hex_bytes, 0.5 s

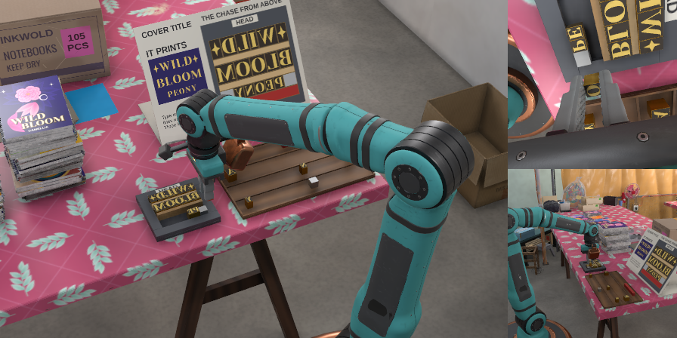R -115 1308 1397, 0 100 1, -41 -1 91, 16. Camera 1378, 0 66 75, 100 1 0

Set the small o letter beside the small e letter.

A1B7D184C800800800E32
